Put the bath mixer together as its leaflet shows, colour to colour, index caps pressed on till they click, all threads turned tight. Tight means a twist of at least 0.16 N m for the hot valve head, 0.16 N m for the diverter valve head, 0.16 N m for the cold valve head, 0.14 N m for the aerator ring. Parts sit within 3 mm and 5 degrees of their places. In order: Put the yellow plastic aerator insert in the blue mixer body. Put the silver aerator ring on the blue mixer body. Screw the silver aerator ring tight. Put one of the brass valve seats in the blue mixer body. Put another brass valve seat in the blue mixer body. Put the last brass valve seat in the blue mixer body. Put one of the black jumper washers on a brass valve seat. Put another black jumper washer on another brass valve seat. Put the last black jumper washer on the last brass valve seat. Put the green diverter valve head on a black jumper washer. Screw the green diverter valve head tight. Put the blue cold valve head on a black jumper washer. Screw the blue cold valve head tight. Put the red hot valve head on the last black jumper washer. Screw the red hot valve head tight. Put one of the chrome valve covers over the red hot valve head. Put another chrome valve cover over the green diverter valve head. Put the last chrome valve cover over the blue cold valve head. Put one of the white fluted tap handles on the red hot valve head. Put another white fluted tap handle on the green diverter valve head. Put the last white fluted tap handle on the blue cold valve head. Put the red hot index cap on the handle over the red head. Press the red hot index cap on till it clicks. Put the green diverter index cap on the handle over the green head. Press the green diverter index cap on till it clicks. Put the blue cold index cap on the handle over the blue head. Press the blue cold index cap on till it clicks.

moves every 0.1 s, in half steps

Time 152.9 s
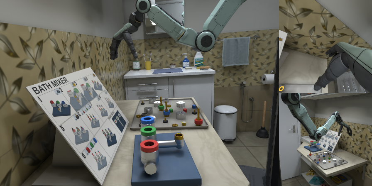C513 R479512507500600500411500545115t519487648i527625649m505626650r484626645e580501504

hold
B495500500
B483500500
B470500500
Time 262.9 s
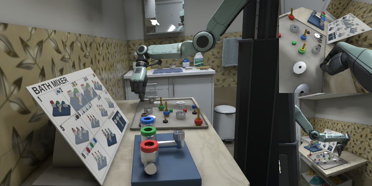C513 R499568510500600501461501408000t519547648i522568649m508554576r486552567e581501499

R504474396
R502476397498498501500
R502478397
R502478397
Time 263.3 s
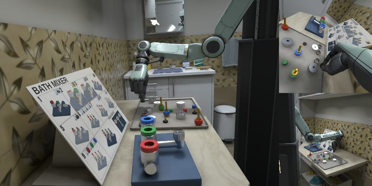C513 R500562484500600501462501407000t519547648i522568649m508554576r486552567e587508488

R500478398
R500480398
R502480397
R503480399
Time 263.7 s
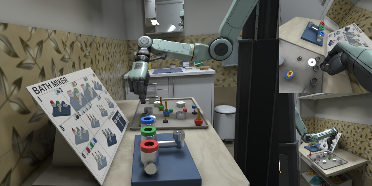C513 R500557461500600501462501407000t519547648i522568649m508554576r486552567e591511479

R501480400
R502482397497498499500
R500482398
R500482398
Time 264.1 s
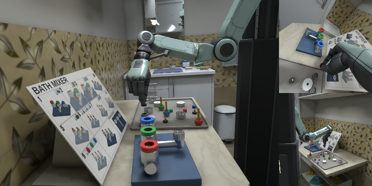C513 R500553439500600500463500407000t519547648i522568649m508554576r486552567e591511471

R502482397
R502484397
R502484397
R501486400500498500500
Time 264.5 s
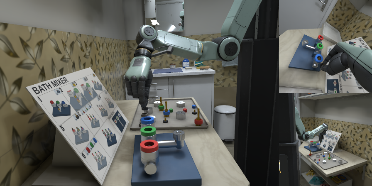C513 R501550416501600501463501407000t519547648i522568649m508554576r486552567e590510463

R500486398
R500486398
R502488397
R502490397
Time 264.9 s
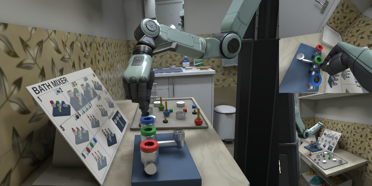C513 R501547395501600501464501407000t519547648i522568649m508554576r486552567e586507453

R502492397
R503496399
R502500402
R500510418499498503500
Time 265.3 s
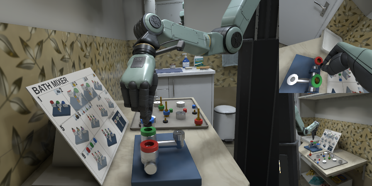C513 R501547373501600501464501407000t519547648i522568649m508554576r486552567e582502443

R499520437
R501524461
R500524485
R499518498
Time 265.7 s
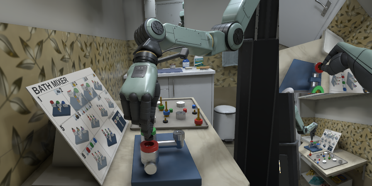C513 R501551363500600501465501406000t519547648i522568649m508554576r486552567e580499438

R499508503498500501500
R499502503
hold
hold
R500500500
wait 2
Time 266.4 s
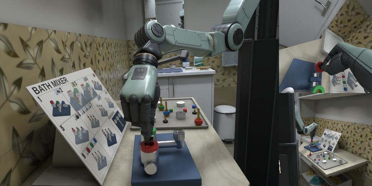C513 R501553363500600500465500406000t519547648i522568649m508554576r486552567e581499438

hold
R502504499
R502510499
R500510500
R500508500
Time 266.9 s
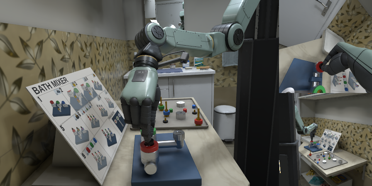C513 R502554363500600500465500406000t519547648i522568649m508554576r486552567e581499438

R500508500
R501510502
R500506500
R500504500t501505499i500496499
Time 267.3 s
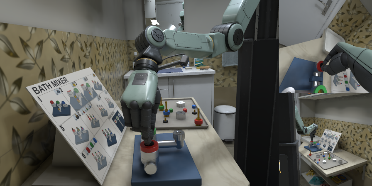C513 R501556363500600500465500406000t519547648i522568649m508554576r486552567e581499438

Rt500502500i500499500
Rt500499500i500501500
hold
Rt500499500
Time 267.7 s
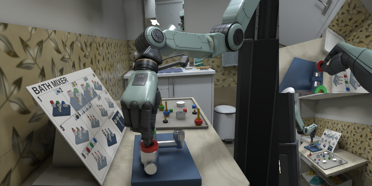C513 R501556363500600500465500406000t519546649i522570650m508554576r486552567e581500438

Rt500499500i500501500
Rt500497500i499503500
Rt500496500i499504500
Rt500494500m500500502r500498505
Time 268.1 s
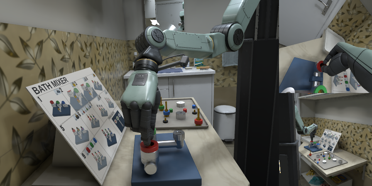C513 R501556363500600500465500406001t519543649i521572650m508554576r486552567e581500438

Rm500499509r500498506
Rm500499506r500499506
Ri500501500m500497506r500499507
Rm500498505r500499506
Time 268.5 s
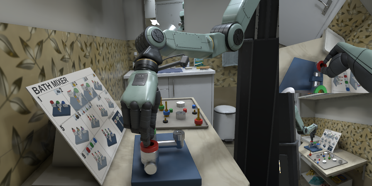C513 R501556363500600500465500406005t519539648i521574650m509552583r486550575e581500438

Rr500499504
Rr500499502
R501500502m499501502
R509494516
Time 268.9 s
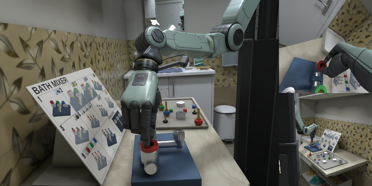C513 R502556363500600500465500406005t519539648i521575650m508551588r486548579e581500438

R518488532m500501501
R529490553m500502501
R539498572
R547504584m500501501
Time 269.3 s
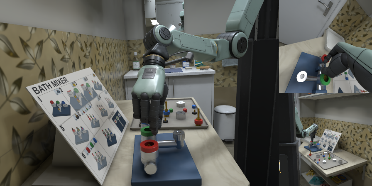C513 R508555374499600500465500407006t519538648i521575650m508552589r486548579e589507446

R549506590
R549508590
R549508590501498497500
R550510592
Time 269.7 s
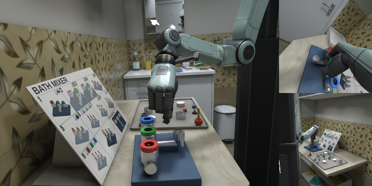C513 R520556397499600499465499406006t519538648i521575650m508553590r486548579e602515457

R548510593
R550510592
R549510590
R549512590
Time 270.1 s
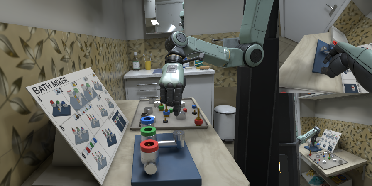C513 R531558417499600499465499406006t519538648i521575650m508553590r486548579e617519466

R548512593
R548512593
R547512591
R549514590
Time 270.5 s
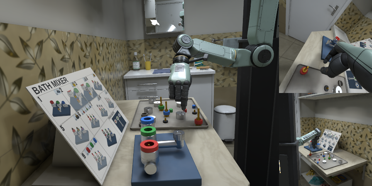C513 R540560435499600499465499406006t519538648i521575650m508553590r486548579e630521470

R549514590
R547514591502498499500
R547514591
R546516589
